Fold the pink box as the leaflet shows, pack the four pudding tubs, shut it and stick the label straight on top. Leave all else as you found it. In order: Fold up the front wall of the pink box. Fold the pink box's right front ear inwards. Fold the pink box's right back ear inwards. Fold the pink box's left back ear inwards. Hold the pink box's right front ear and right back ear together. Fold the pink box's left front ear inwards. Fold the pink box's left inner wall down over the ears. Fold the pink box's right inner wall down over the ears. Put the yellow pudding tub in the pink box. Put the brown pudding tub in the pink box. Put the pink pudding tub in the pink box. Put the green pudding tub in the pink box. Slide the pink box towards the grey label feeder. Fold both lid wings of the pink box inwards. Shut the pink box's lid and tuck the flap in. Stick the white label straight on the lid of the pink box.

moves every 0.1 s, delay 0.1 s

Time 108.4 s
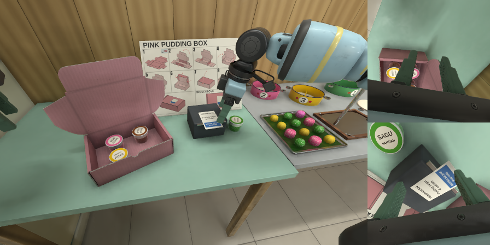C541 R534577353479598504477500403080e604528303 L411550309488597521451476584038e379514233 E484540

R537513519e511507495
R530515510
R517508504
hold
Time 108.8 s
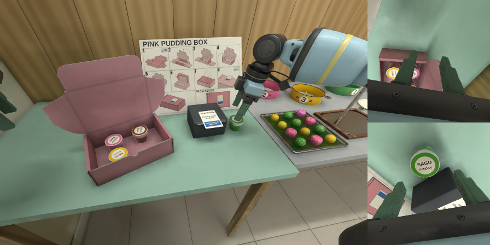C541 R548582360480598503483500401080e609531301 L411549309488597521451476584038e379513233 E484540

hold
R499501500500499500500
hold
R500500500500500500500
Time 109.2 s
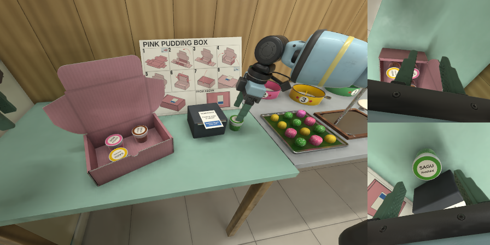C541 R549582360480598503484500401080e610532300 L411549309488597521451476584038e379513233 E484540

R500502500500500500497
R499516501
R499531501500500500497
R500535501
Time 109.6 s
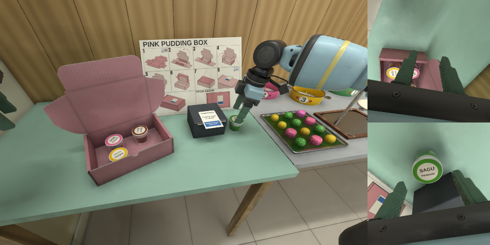C541 R548587361480598503484500401074e610533301 L411549309488597521451476584038e379513233 E484540

R500530500
R500518500
hold
R500500500
